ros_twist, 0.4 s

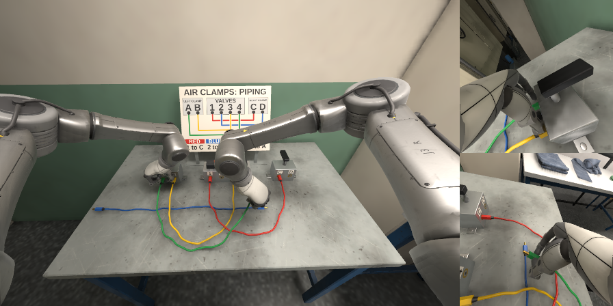R 488 -86 88, 32 11 -94, -45 -85 -26, 0, tips 18 40 121, 20 62 122, 7 49 68, -11 46 60. L 619 286 37, 11 1 -99, 6 -100 0, 17, tips 16 -26 123, 18 -72 124, 7 -47 80, -11 -43 71. Base. Camera 143 -1 578, 78 -2 -63, -2 -100 0

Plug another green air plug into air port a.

right_twist: {linear: {x: 0.013, y: 0.003, z: -0.012}, angular: {x: -0.08, y: 0.06, z: 0.12}}
right_gripper: {position: 0.000}
right_thumb: {thumb_x: 0.000, thumb_y: 0.000, thumb_z: 0.000}
right_index: {index_x: 0.000, index_y: 0.000, index_z: 0.000}
right_middle: {middle_x: 0.000, middle_y: 0.000, middle_z: 0.000}
right_ring: {ring_x: 0.000, ring_y: 0.000, ring_z: 0.000}
left_twist: {linear: {x: -0.012, y: 0.011, z: 0.078}, angular: {x: 0.00, y: -0.04, z: 0.07}}
left_gripper: {position: 0.014}
left_thumb: {thumb_x: 0.002, thumb_y: -0.009, thumb_z: -0.002}
left_index: {index_x: 0.000, index_y: 0.000, index_z: 0.000}
left_middle: {middle_x: 0.000, middle_y: 0.000, middle_z: 0.000}
left_ring: {ring_x: 0.000, ring_y: 0.000, ring_z: 0.000}
cmd_vel: {linear: {x: 0.000, y: 0.000}, angular: {z: 0.000}}
